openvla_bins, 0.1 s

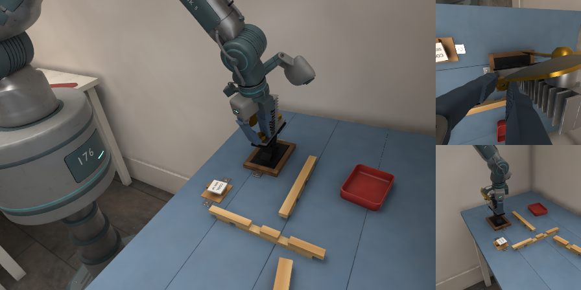R 121 -32 749, 28 65 71, 75 -61 26, 22. Base. Camera 1340, -12 -81 -58

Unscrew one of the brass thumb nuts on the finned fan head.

128 128 129 126 117 120 28 128 128 128
